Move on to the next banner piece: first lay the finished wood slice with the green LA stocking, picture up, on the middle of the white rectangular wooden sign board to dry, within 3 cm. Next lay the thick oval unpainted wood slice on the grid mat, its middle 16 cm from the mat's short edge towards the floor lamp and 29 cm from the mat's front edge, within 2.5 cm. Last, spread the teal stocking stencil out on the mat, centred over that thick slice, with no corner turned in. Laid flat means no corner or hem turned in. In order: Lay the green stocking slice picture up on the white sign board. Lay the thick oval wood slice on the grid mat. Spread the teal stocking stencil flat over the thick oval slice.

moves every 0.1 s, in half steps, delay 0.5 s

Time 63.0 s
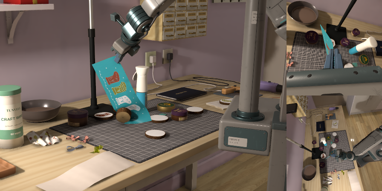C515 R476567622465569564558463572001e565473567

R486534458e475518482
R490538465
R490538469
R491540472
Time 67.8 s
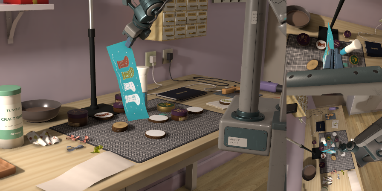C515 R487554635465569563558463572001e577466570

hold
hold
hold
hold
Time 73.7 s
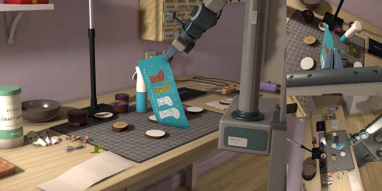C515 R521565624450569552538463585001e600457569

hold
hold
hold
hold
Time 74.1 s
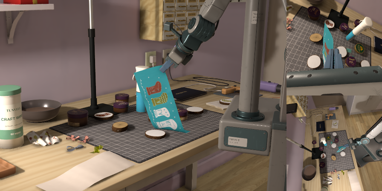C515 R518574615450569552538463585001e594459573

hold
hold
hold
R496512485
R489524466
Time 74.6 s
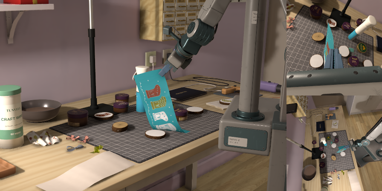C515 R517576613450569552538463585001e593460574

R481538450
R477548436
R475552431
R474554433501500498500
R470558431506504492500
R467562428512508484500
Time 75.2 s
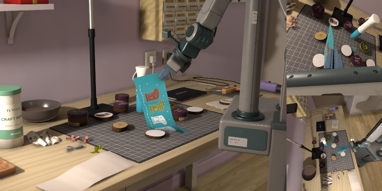C515 R516579609450569552538463585001e590462575

R466566425515510478500
R468566426515510478500
R474562437514508480500
R478558448513504482500
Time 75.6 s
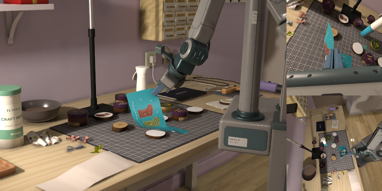C515 R510591594452569553538461584001e577469579

R483554457511500481500
R484554462508498482500
R488552473505498485500
R492550483502496486500
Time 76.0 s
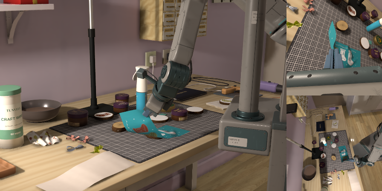C515 R503605578466569564536447577001e554484572

R496544489500494487500
R497536492498494490500
R498520495
hold
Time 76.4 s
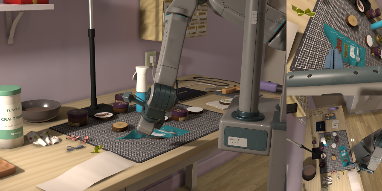C515 R499617569476568569528437572001e540499564

R498500499500500500500
hold
hold
hold
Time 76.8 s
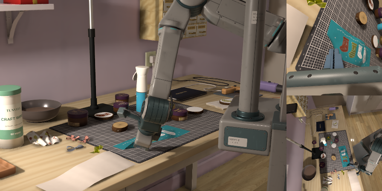C515 R499626567480570569520434573001e535507562

R500498500500500500523
hold
hold
hold
R502498496
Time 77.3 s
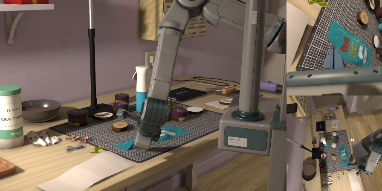C515 R499626567480570569520434573001e535508562

R504486486
R509474476
R512462470500498500500
R513458477501492498500
R511456501502482496500
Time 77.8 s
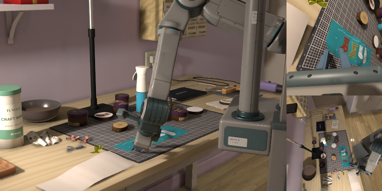C515 R498626567480570569520434573024e535508562

R507458523504472495500
R500472544505468494500
R491488553506466492500
R486498560506464492500
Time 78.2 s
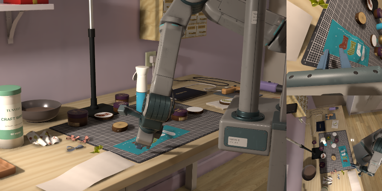C515 R500621563479570568520434573024e537504560

R486504564506464492500
R486506564503464493500
R484506563503464493500
R484506563505464494500
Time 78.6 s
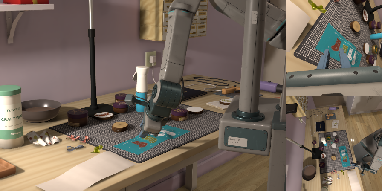C515 R501613567470569565504432573024e543495563

R485506561505464494500
R485506561505464494500
R484506563505464494500
R485506561503464493500
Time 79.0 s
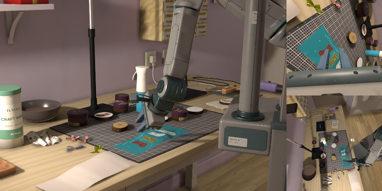C515 R498614580457569558480430569024e547492572

R485506561504464491500
R485506561506464492500
R488506560505466494500
R489508557505466494500
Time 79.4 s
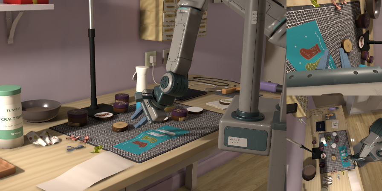C515 R494615593447570547459430558024e553491582

R490512550505468494500
R490526537502478496500
R489538524501490498500
R487538514
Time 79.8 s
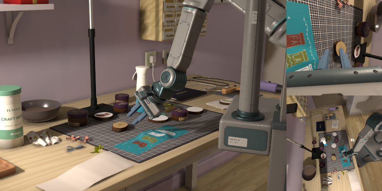C515 R491617607440572534441431542024e559492593

R485528509
R483514508
R482504509
R481500509
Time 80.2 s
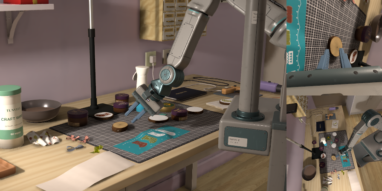C515 R489620617437574523430433526024e565497604

R481498509
R482498509
R482498509
R489500506
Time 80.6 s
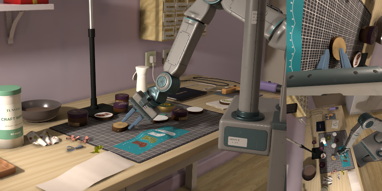C515 R485627620437574522430433524024e562504606

hold
hold
hold
R511490494500506500500
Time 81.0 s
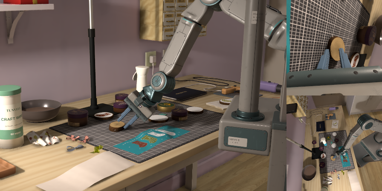C515 R481627622437574522430433525024e561505606

R525478489500512500500e497466472
R541466479499520502500e495450458
R553462472501528503500e494444447
R560470460502532501500
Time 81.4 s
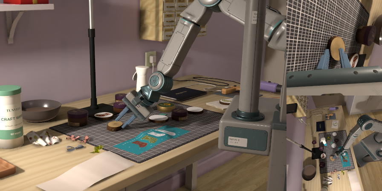C515 R480627623437574522430433525024e560506605

R565484451502534501500
R567494445502536501500
R567500441502536501500
R568502439502536501500
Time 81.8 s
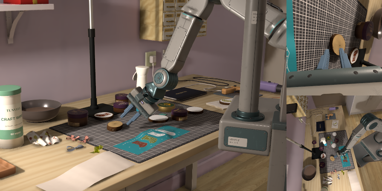C515 R486621620439574529434433533024e560500600

R568502439501534503500
R568502439501534503500
R567504441500534500500
R557512447500532500500e468514459
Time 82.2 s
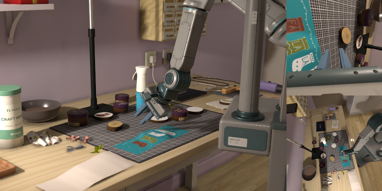C515 R500618609448573545445431547024e557491589

R546522457502526501500
R528532473500516500500
R512534488
R503522497500500500500
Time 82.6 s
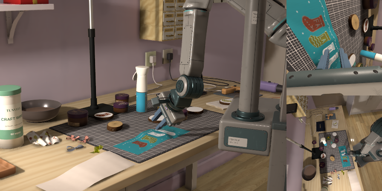C515 R517618594462571559461430560024e551490577

hold
R500500500
hold
R501502503
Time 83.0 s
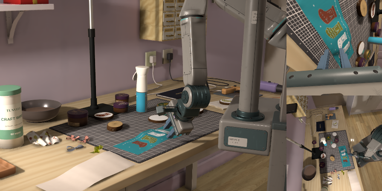C515 R523623588469571563470430564024e546495573

R502504505495500497500
R504506511487500494500
R506508516479500488500
R509512519474500486500
R509512519473500487500
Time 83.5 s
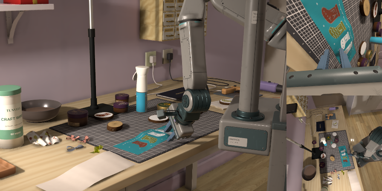C515 R524625588469571563469429564024e544498574

R508510517476500489500
R502508514485500493500
R499506513493500497500
R498504508
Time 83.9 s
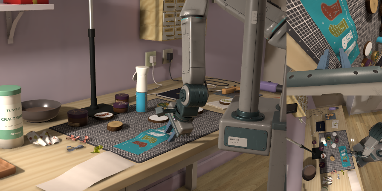C515 R525627591474579555465439572024e548495578

hold
hold
hold
R496500498
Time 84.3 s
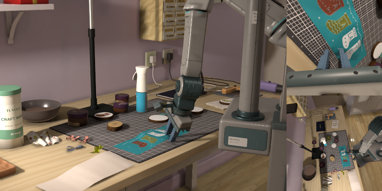C515 R526629594480588543462452579024e554492584

R492502498
R490502498
R490500498502500501500
R487498499505500504500
R489494499508500506500
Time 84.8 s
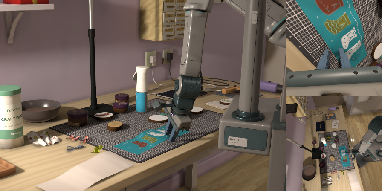C515 R525629595480588542462453580024e554492585

R494490499515500507500
R491486496522500510500
R485486493526500514500
R482488492526500514500
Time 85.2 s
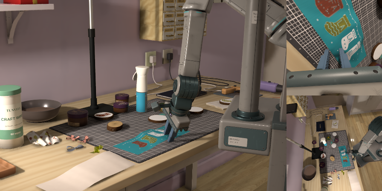C515 R524629594480588543462452579024e553492584

R488494492518500508500
hold
hold
hold
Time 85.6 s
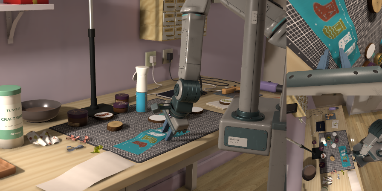C515 R522627594475580554465441573024e551493581

hold
R493500492502500501500
R484500482504500502500
R479500475504500502500
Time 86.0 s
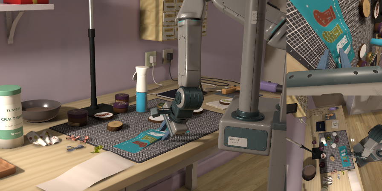C515 R520626593471573562469431566024e546497577

R474500475
R471500471502500501500
R467500467
R467500467499502502500
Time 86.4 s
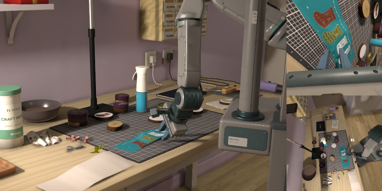C515 R519626592470572563469431565024e545498576

R470498471498508504500
R473498472497518507500
R474500470497526512500
R476500467497532512500
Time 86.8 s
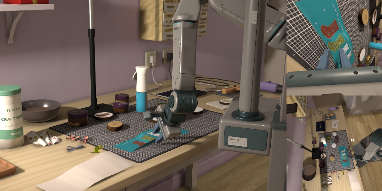C515 R512626585470571564469429564024e542500570

R476500467496534514500
R474500466496532514500
R477500469495530511500
R482500476496524509500
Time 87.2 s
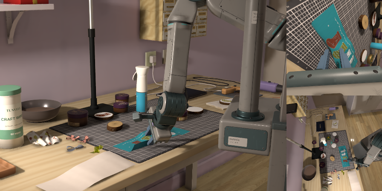C515 R505626579474570566481429568024e539502566

R488500483497516507500
R495500491498508504500
hold
hold
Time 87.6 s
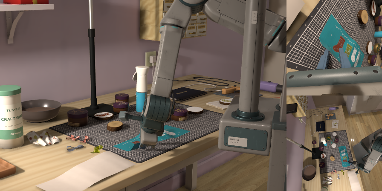C515 R501626572483570569502430572024e537505563

R500498500500500500497
hold
hold
R500500500500500500497
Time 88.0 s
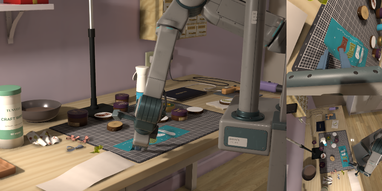C515 R499626569487571569513432572024e535507561

hold
R500500500500500500497
hold
R500500500500500500497
hold
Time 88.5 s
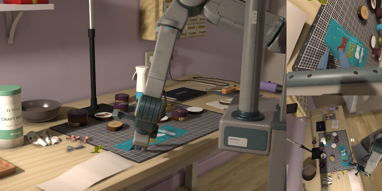C515 R498626569487571569513432572018e535507561

R500500500500500500497
hold
R502500501500500500497
hold
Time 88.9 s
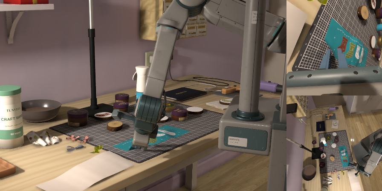C515 R498626569487571569513432572012e535507561

R500500500502500501497
hold
R500500500500500500500
R502498501500500500507
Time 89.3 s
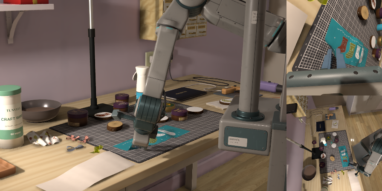C515 R498626569487571569513432572002e535507561

hold
hold
R500500500
hold
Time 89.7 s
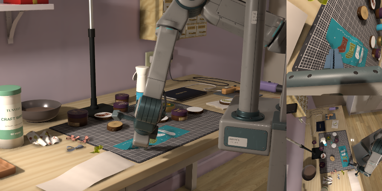C515 R498626569487571570513431572001e535508561

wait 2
R504484506497502505500
R508466512496504514500
R513444519496506522500
R515430525496508529500
R516428527496508529500
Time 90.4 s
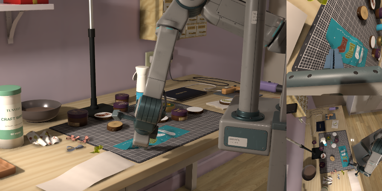C515 R498626569487571570513431572002e535507561

R515434529495506524500
R514442531495502515500
R514448531496498509500
R516450532497498507500e550448506
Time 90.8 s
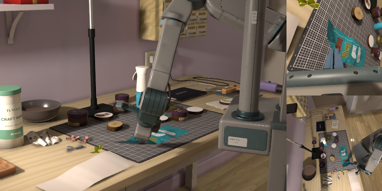C515 R500619572482571569521435573002e539500563

R516452532497498507500
R516454536497498505500
R519456540496498505500
R520460542
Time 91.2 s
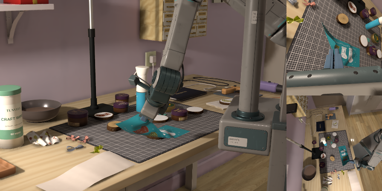C515 R503603579472569566535443575002e553483568

R524464544497500503500
R523466546
R522466548499500502500
R522464548498500504500
